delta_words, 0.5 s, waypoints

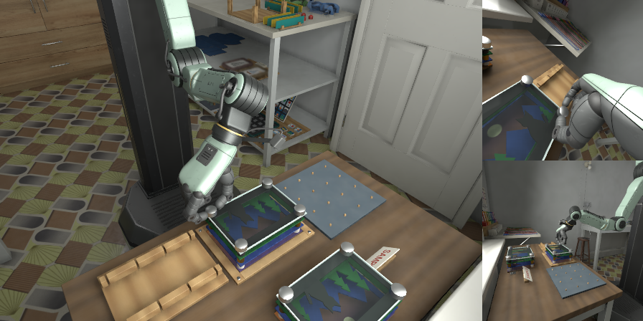R -62 513 478, 0 100 1, -71 0 -70, 13, tips 22 34 129, 24 79 131, 8 54 83, -13 51 74. Base. Camera 1304, 0 61 79, 100 -1 0

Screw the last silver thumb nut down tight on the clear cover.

R right 0 close 10t486507499i513492499m500500499r500500500
